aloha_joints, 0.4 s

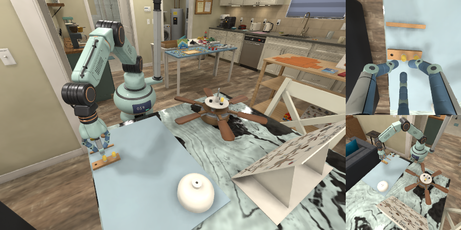R joints 33 42 71 5 61 -100, 506 -335 96, 1 0 -100, 43 90 0, 26, tips 0 -21 146, 18 10 146, -18 11 146. Torso joints 282. Base. Camera 1042 -300 574, -71 41 -57, 50 86 0
[0.580, 0.727, 1.236, 0.085, 1.062, -1.740, 0.18, 0.000, -0.021, 0.146, 0.018, 0.010, 0.146, -0.018, 0.011, 0.146, 0.282, 0.000, 0.000, 0.000]

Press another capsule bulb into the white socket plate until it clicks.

[0.577, 0.746, 1.248, 0.084, 1.029, -1.740, 0.18, 0.000, -0.021, 0.146, 0.018, 0.010, 0.146, -0.018, 0.011, 0.146, 0.282, 0.000, 0.000, 0.000]
